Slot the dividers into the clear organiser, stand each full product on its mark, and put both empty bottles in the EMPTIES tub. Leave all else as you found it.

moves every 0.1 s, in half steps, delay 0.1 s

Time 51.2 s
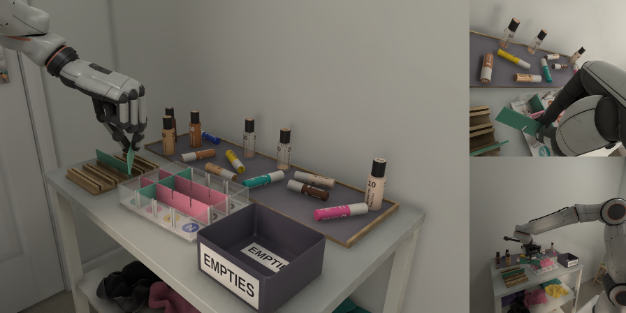C522 R446572437514599498599486496000t521559676i524575678m509563590r486561580l469560572e404481337

R547490474498536499500
R547490474496536499500
R547488474496536499500
R547488474498538499500t506536483i507464482m500501499
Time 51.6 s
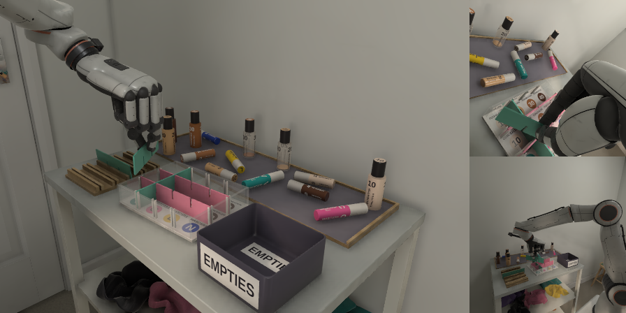C522 R456569432512599493594486470000t521559676i524575678m509563590r486561580l469560572e407483342

R547490474497538501500
R547490474497536501500
R545496473498534499500
R543504474496532499500
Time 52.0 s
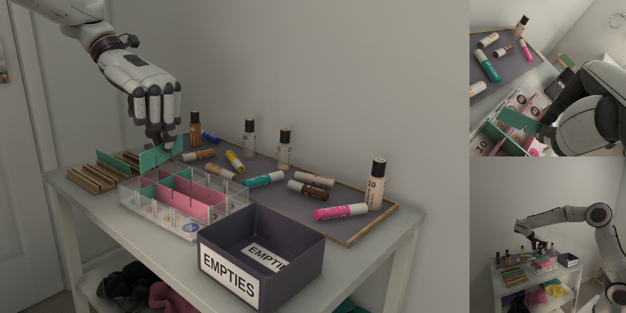C522 R465567426509599489583486446000t521559676i523576678m509564589r486561580l469560572e411485348

R536516480496528500500
R526532484497520501500
R515536489500512500500
R507526492
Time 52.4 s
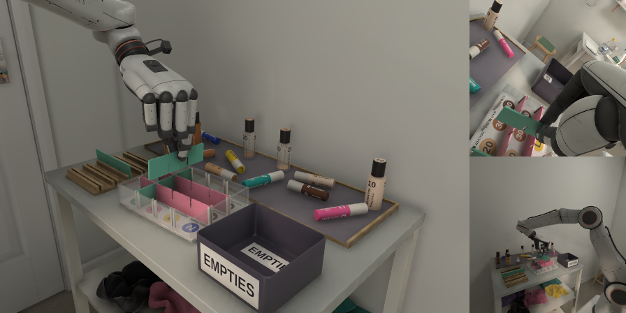C522 R472573422506599486571486431000t521559676i523576678m509564589r486561580l469560572e415488353

R504514495
R501504498
hold
hold
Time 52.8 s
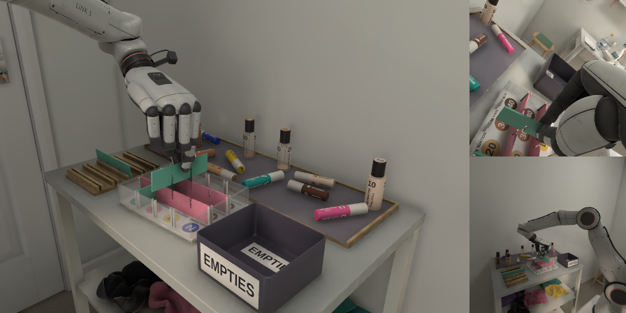C522 R473575422506599486571486431000t521559676i523576678m509564589r486561580l469560572e415489354

hold
R499504497
R497510497499502497500
R498512499
R502512501
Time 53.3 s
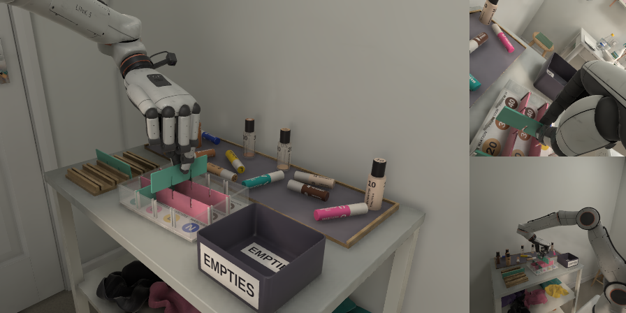C522 R472577422507599485570484430000t521559676i523576678m509564589r486561580l469560572e415489355

R504510501
R503506499503500499500
R501506498507500494500
R498510495509498493500
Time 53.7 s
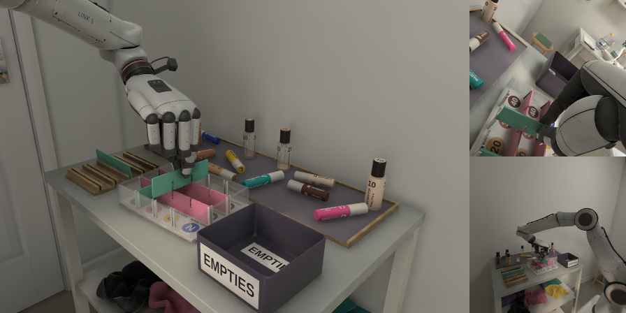C522 R473579422508599486570484430000t521559676i523576678m509564589r486561580l469560572e415489355

R496516494509498495500
R498518495
R499524497
R501528498
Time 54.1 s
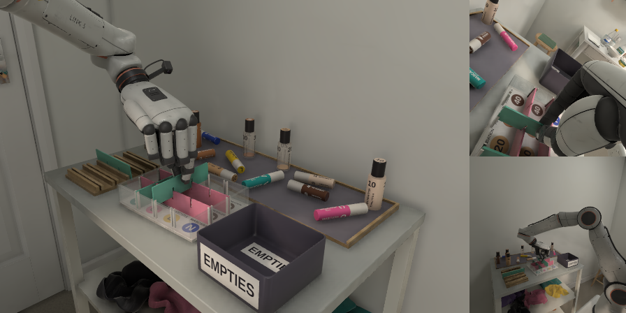C522 R472584422512599491570485430000t521559676i523576678m509564589r486561580l469560572e414489354

R501526498
R499518497
R499510497
hold
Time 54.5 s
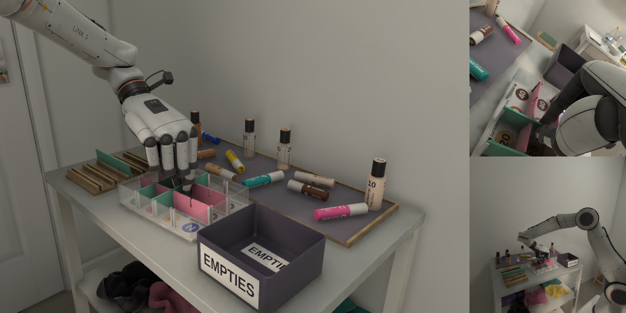C522 R472589422512599491570485430000t521559676i523576678m509564589r486561580l469560572e415489355

hold
R499498497t503519493i503481492
Rt499500500i500499500
Rt500499500i500501500
Rt500499500i500501500
R501498498t501498499i500501499
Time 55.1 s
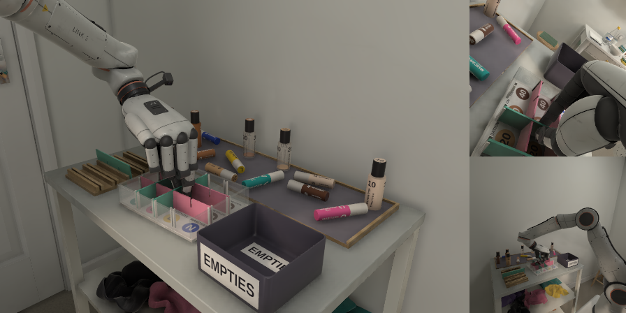C522 R472589422512599491570485430000t521557676i523578679m509564589r486561580l469560572e415489355

R501496498i500502499
R501490498t500493500i499506499m500498506r500500504l501498504
R499482497i499507500m500499506r500498505l500498504
R499466497t500495501i499505501m500499511r500497510l501497508
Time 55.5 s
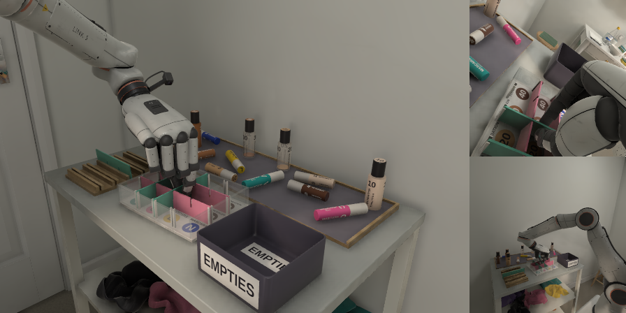C522 R472587422512599491570485430001t521551676i523583677m509563594r486560583l469558575e415489355

R498454499i499501501m500500506l500499505
R489460506500490500500i500499500m500502505r500500505l500500504
R476474516500476500500m500500503r500500503l500500502
R467486523500468500500m500500503r500500503l501500502
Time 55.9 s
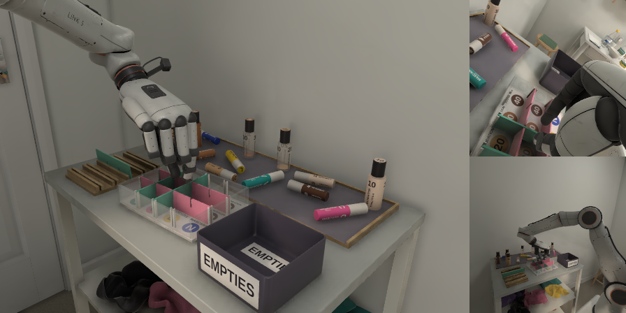C522 R471580423512599491573485434004t521549676i522584678m509563601r486558591l469557581e412487351

R464492526500466500500m500500502l501500502
R461498527500466500500m500500502l501500502
R461498527500464500500
R462500526502464501500m500499502l500499501
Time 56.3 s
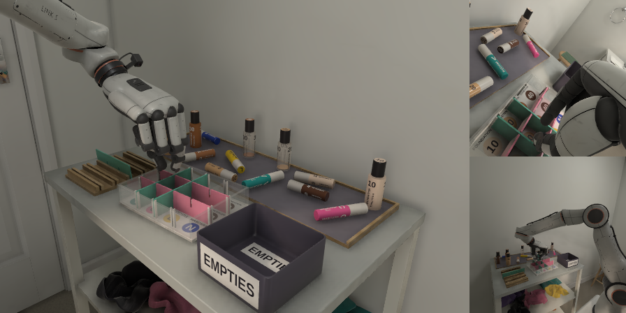C522 R463579430514599494588485455004t521549676i522584678m509563604r486558593l470556583e408485347

R464498526502464501500l500499501
R464498526502466501500
R463498528502466501500
R463500528502464501500
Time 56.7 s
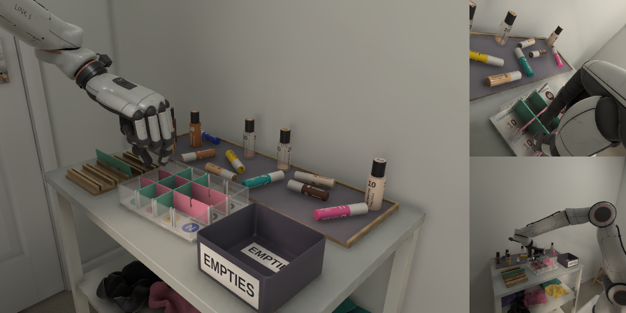C522 R455579437515599498597485480003t521549676i522584678m509562605r486558593l469555584e406483343

R464500526502464501500
R462500526502464501500
R464498526502466501500
R464498526502464501500
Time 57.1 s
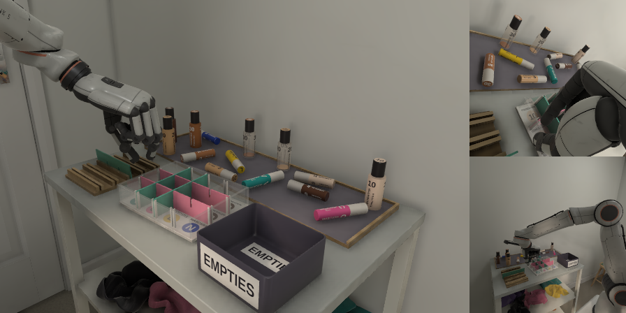C522 R445579444515599502598485511003t521549676i522584678m509562605r486558593l469555585e404481338

R465498527502464501500
R465498527501464503500
R464498526501466503500
R464500524502466501500
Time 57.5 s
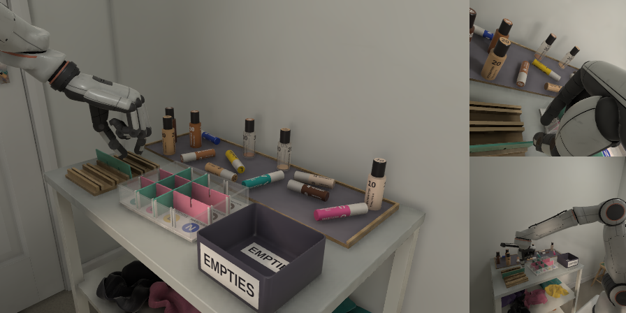C522 R438580450513599505593486534003t521549676i522584678m509562605r486558593l469555585e403480335

R465498527502464501500
R468498526502466501500
R470500522502468501500
R475500520502474501500
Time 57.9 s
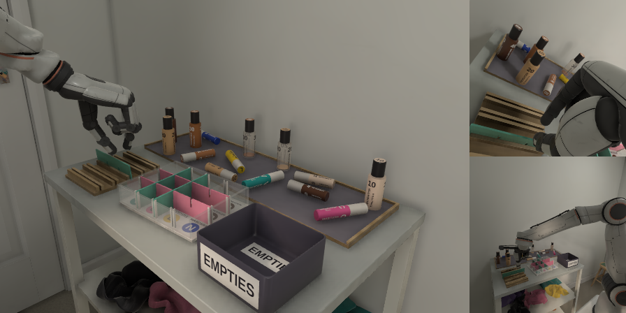C522 R430580457511599509579486559003t521549676i522584678m509562605r486558593l469555585e403480333

R481498516501480503500
R487498510501486503500
R494496504502492501500
hold
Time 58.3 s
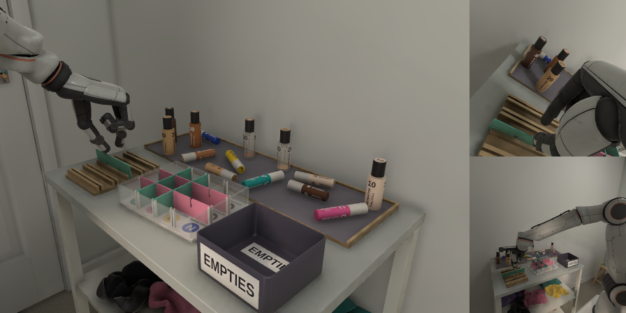C522 R426580460510599510573486567003t521549676i522584678m509562605r486558593l469555585e403480333

hold
hold
R501504496
R500510496500504500500
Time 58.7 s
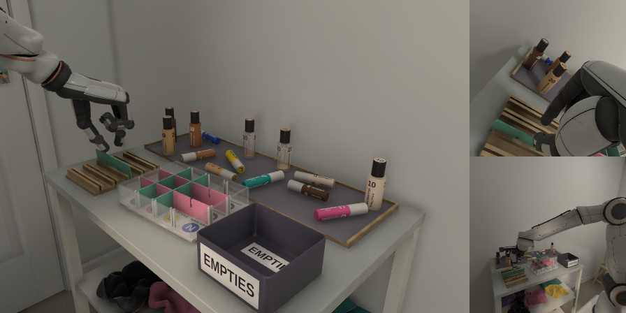C522 R426580460509599511572486568003t521549676i522584678m509562605r486558593l469555585e403480332

R499520493500506500500
R497526492500506500500
R499528493
R500524496
